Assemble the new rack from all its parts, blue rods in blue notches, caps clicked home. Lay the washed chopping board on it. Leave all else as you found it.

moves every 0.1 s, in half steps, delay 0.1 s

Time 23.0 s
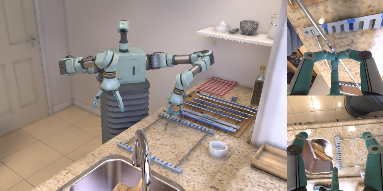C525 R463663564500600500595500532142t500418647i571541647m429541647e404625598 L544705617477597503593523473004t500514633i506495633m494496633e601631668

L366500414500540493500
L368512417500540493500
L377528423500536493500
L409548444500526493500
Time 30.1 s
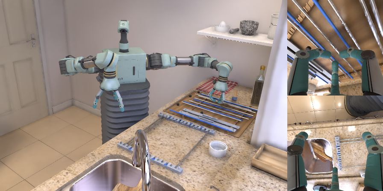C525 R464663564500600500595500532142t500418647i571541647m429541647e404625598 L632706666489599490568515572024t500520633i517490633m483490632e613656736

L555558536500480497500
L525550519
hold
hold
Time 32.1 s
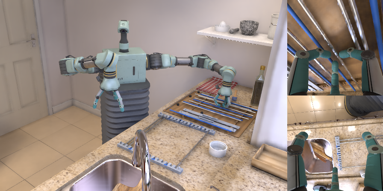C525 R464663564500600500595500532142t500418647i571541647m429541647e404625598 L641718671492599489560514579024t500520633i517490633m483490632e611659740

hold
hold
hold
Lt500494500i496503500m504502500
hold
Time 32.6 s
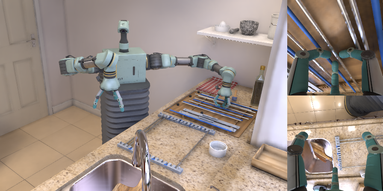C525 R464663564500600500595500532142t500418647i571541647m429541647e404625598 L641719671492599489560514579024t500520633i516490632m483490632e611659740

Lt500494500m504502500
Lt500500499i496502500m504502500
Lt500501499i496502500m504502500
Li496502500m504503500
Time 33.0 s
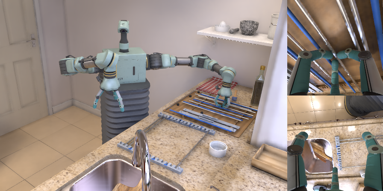C525 R464663564500600500595500532142t500418647i571541647m429541647e405625598 L641719672492599489560514579013t500515633i512493633m487493632e611659740

Li496503500m504503500
Li496503500m504503500
Li496503500m504502500
Li495503500m505503500
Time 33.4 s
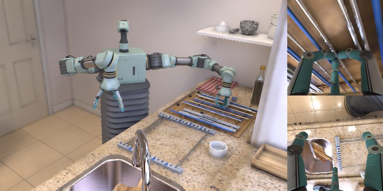C525 R463663564500600500595500532142t500418647i571541647m429541647e404625598 L641719671492599489560514579008t500517633i508496633m492495633e611659740

Lt500499500i499501499m501500499
Lt500497499i497502497m503502497
Lt500494497i494503494m506503494
Li493504493m507504494
L498482501i493504494
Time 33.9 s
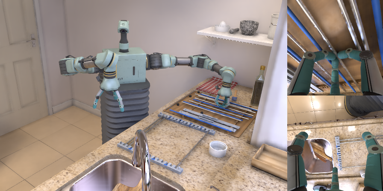C525 R464663564500600500595500532142t500418647i571541647m429541647e404625598 L641719671492599489560514579005t500516633i506496633m493496632e611659740

L496454501t500494497i493504495
L479428489500506500500
L450414468500518500500
L417424445500530500500
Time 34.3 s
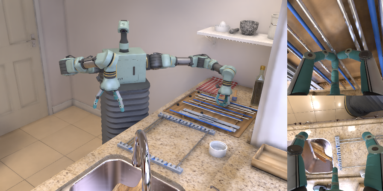C525 R464663564500600500595500532142t500418647i571541647m429541647e404625598 L641715671492599489560514579004t500515632i506496632m494496631e611658740

L391448427500540500500
L374472418501546502500
L364488413501548502500
L363494411500550503500e512454417
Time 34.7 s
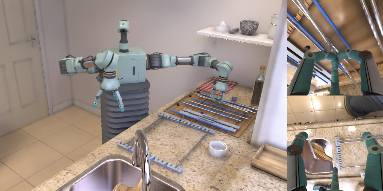C525 R463663564500600500595500532142t500418647i571541647m429541647e404625598 L628706662490599490572514567004t500515632i506496632m494496631e613654735

L362496412500550503500e509448407
L362496412500550503500e507442394
L360496411500550503500e501440383
L360496411500548503500
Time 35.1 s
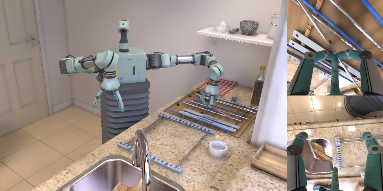C525 R464663564500600500595500532142t500418647i571541647m429541647e404625598 L608706648487599494587514547004t500515632i506496632m494496632e615647722

L362496409498550501500
L362498409498550501500
L360496411498550501500
L360498411500550503500
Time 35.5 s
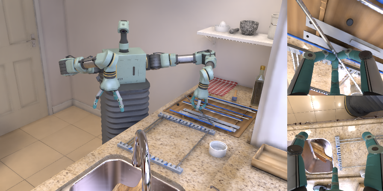C525 R464663564500600500595500532142t500418647i571541647m429541647e405625598 L588705634486599498596515523004t500515632i506496632m494496632e614639703

L360496411500550503500e448470348
L360498411500550503500e438474348
L360498411498550504500e428478351
L362496409497550502500
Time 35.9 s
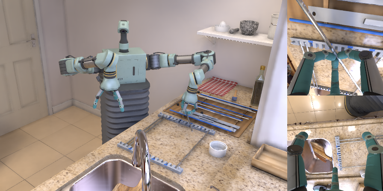C525 R464663564500600500595500532142t500418647i571541647m429541647e405625598 L568705620485599502599516497004t500515632i506496632m494496632e608634681

L362498409498550501500
L360498411498550501500
L360496411498550501500
L362504412500548503500
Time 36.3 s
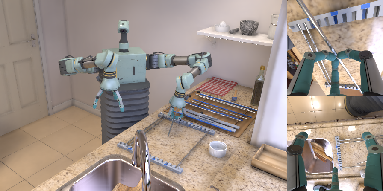C525 R463663564500600500595500532142t500418647i571541647m429541647e404625598 L548705605485599506595516472004t500515632i506496632m494496631e596632659

L367516413500548503500
L387538428500540503500
L422558451
L458560475498514501500
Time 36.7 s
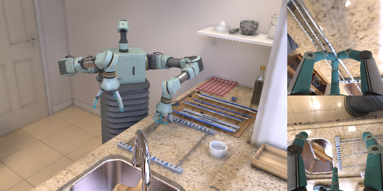C525 R463663564500600500595500532142t500418647i571541647m429541647e404625598 L528708592486598510585517450004t500515632i506496632m494496631e578634641

L484544492
hold
hold
hold
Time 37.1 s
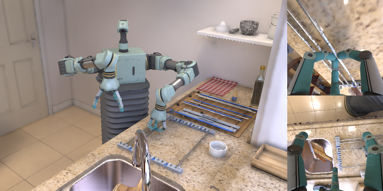C525 R463663564500600500595500532142t500418647i571541647m429541647e404625598 L523715588486598510581518445004t500515632i506496632m494496631e573639637

hold
hold
hold
L502498503
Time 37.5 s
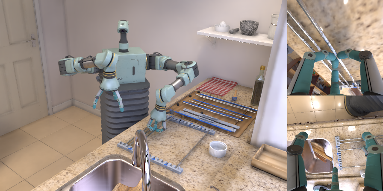C525 R463663564500600500595500532142t500418647i571541647m429541647e404625598 L523716588486598510581518444004t500515632i506496632m494496631e573639637

hold
hold
L501506502
L497516500
L497520500
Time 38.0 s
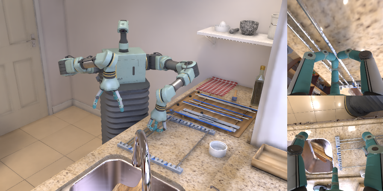C525 R463663564500600500595500532142t500418647i571541647m429541647e404625598 L523716588486598510581518444004t500515632i506496632m494496631e573639637

L498518501
L501512504
L503508508
L503506508
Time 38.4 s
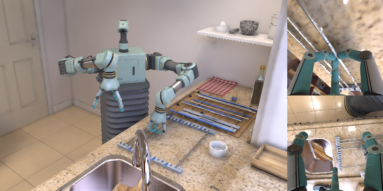C525 R463663564500600500595500532142t500418647i571541647m429541647e404625598 L523719588486598510581518444004t500515632i506496632m494496631e573641636

L502506506502500499500
L501506504
L501504502503500498500
L500502503
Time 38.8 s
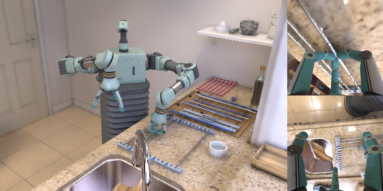C525 R463663564500600500595500532142t500418647i571541647m429541647e404625598 L523720589486598511581518445004t500515632i506496632m494496631e573642636

hold
hold
hold
L501498502t500495497
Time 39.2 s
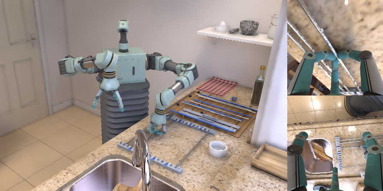C525 R463663564500600500595500532142t500418647i571541647m429541647e404625598 L523721589487598512581518445004t500515632i506496632m494496632e573642636

Lt500497498i497502497m502502498
Lt500501499i505497499m495497500
Lt500504500i510494500m490495501
Lt500505500i510495501m490495501
Li508496501
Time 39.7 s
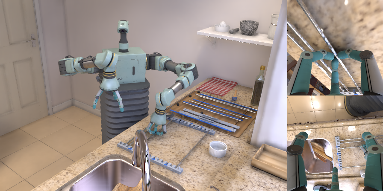C525 R463663564500600500595500532142t500418647i571541647m429541647e404625598 L523721589487598512581518445013t500517632i511493631m489493632e572642636

hold
hold
L500492503
L500470503t500499500
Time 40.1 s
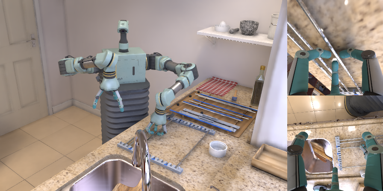C525 R463663564500600500595500532142t500418647i571541647m429541647e404625598 L523721589487598512581518445023t500520632i517490632m484490632e572642636

L504444505500498500500
L522418519498492501500
L544406537500486503500
L574422559499476506500
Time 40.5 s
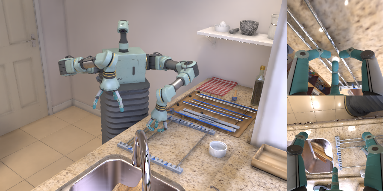C525 R463663564500600500595500532142t500418647i571541647m429541647e404625598 L525714589486598511582518446023t500519632i517490632m483490632e573639637

L598448578499470508500
L615474591499464508500
L623488594497462510500
L624496596499460508500
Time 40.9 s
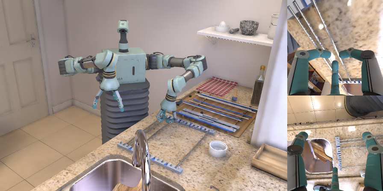C525 R463663564500600500595500532142t500418647i571541647m429541647e404625598 L538706600481598508589520459023t500519632i517490632m483490632e588633650

L624498596499460508500
L623498597499460508500e587518642
L623498597499460508500e576520648
L622498596499460508500e565524650
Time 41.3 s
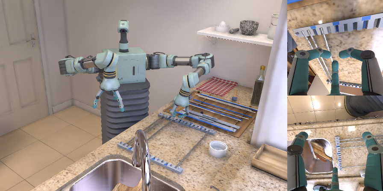C525 R463663564500600500595500532142t500418647i571541647m429541647e404625598 L557705614476597502594524478023t500519632i517490632m483490632e604636671

L622498596499460508500e554530653
L622498596499460508500e542532649
L623498597499460508500
L620498597499462508500
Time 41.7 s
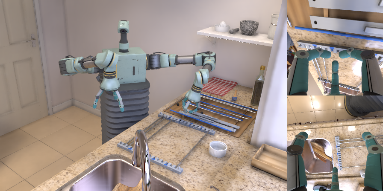C525 R464663564500600500595500532142t500418647i571541647m429541647e404625598 L575705628471596495596529498023t500519632i517490632m483490632e613640695

L620498597499462508500
L620498597499460508500
L622498596499460508500
L622498596499460508500
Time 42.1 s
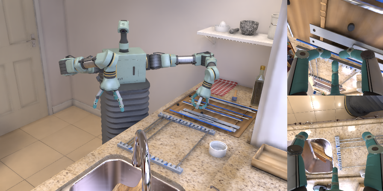C525 R464663564500600500595500532142t500418647i571541647m429541647e404625598 L594705642468594488593533517023t500519632i517490632m483490632e615647718

L622498596499460508500
L620498597499460508500
L620498597499460508500
L620498597499460508500e480534563
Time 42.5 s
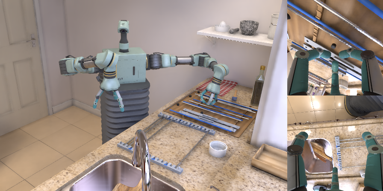C525 R464663564500600500595500532142t500418647i571541647m429541647e404625598 L612706656467592480586538535023t500519632i517490632m483490632e613654735

L620498597499460508500e483526551
L622498596499460508500e485522539
L620498597499460508500e489512529
L620498597500460507500e494506515
